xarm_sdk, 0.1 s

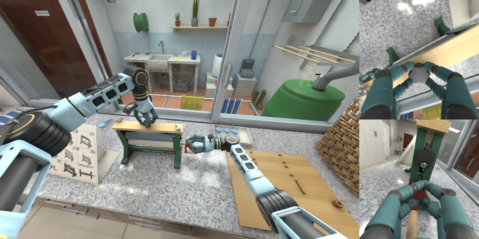R 553 -63 106, 11 99 -12, 97 -9 22, 0, tips 20 3 127, 19 11 133, -19 5 129, -19 -5 129. L 570 143 254, 0 0 -100, 57 82 -1, 18, tips 18 17 129, 19 -17 130, -19 -17 130, -19 18 130. Base. Camera 137 -7 635, 76 -1 -65, -2 -100 0
right.set_servo_cartesian([552.6, -62.6, 105.7, 118.0, -75.5, 146.1])
right.set_gripper_position(0)
right.move_thumb(19.7, 2.8, 126.7)
right.move_index(18.6, 10.5, 132.7)
right.move_middle(-18.6, 4.7, 128.7)
right.move_ring(-18.6, -5.5, 129.0)
left.set_servo_cartesian([570.4, 143.3, 254.3, -179.7, -0.1, 145.3])
left.set_gripper_position(134)
left.move_thumb(18.3, 16.9, 128.9)
left.move_index(18.6, -16.9, 129.8)
left.move_middle(-18.6, -16.9, 129.8)
left.move_ring(-18.6, 18.3, 130.1)
base.move(0.0, 0.0, 0.0)

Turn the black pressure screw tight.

right.set_servo_cartesian([553.1, -60.4, 106.8, 115.9, -75.6, 148.3])
right.move_thumb(18.7, 11.7, 121.9)
right.move_index(18.6, -17.6, 116.0)
right.move_middle(-18.6, -13.9, 117.1)
right.move_ring(-18.6, 15.1, 116.7)
left.set_servo_cartesian([572.2, 144.0, 255.6, -179.4, 0.0, 144.5])
left.set_gripper_position(18)
left.move_thumb(17.1, -6.7, 117.6)
left.move_index(20.6, 24.8, 97.8)
left.move_middle(-16.6, 25.0, 98.9)
left.move_ring(-16.6, -24.8, 97.0)
